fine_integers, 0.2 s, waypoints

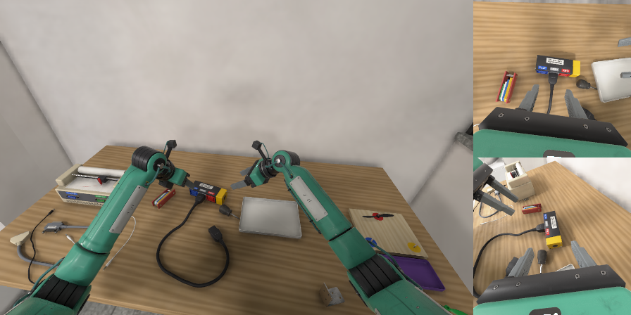R 734 37 951, 25 73 -63, 94 -35 -3, 78. L 692 237 954, 47 -23 -85, -38 -92 4, 54. Camera 144 7 1477, 81 5 -58, 7 -100 0
73372,3685,95064,-20194,-13888,-9358,7768,69179,23681,95405,28371,-5449,7904,5432

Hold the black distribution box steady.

75075,8828,90022,-20546,-14791,-8744,7768,72364,21369,88881,29825,-4836,5805,5432
